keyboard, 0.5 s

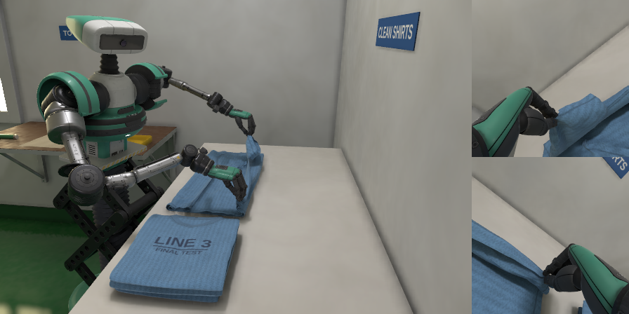R 15 520 1114, 39 92 -6, 91 -39 -14, 0, tips 13 40 125, 22 51 126, 1 50 126, -13 47 122, -28 49 109. L 62 439 1606, 33 94 -6, -93 33 15, 0, tips 15 -41 125, 23 -51 126, 7 -50 126, -13 -47 121, -28 -49 109. Base. Camera 589, 0 32 95, 100 0 0

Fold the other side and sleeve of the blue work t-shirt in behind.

R> a18 f10 w3 k1 l4 L> a47 f34 w7 k1 l5
